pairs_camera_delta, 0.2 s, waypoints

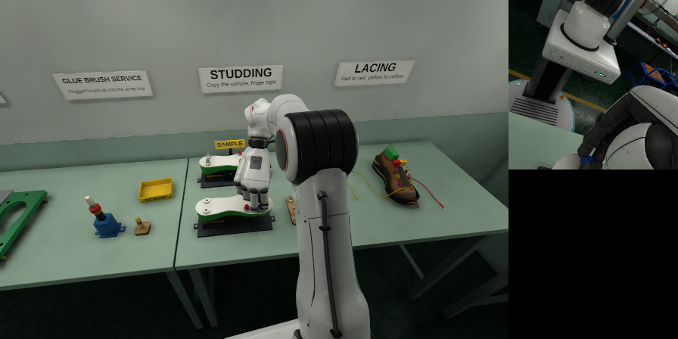R 24 114 798, 2 75 66, -17 66 -73, 3, tips 20 53 176, 34 76 178, 8 79 178, -15 61 79, -31 59 73. Base. Camera 761, 0 -75 -67

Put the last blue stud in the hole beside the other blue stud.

position x=+0 y=+0 z=-1 rotation rx=+0.4 ry=+5.7 rz=+6.4 grip=+1 thumb thumb_x=+1 thumb_y=-1 thumb_z=+0 index index_x=+0 index_y=+1 index_z=+0 middle middle_x=+0 middle_y=+1 middle_z=+0 ring ring_x=+0 ring_y=+1 ring_z=-1 little little_x=+1 little_y=+0 little_z=+0 | base forward=+0 left=+0 turn_left=+0.0
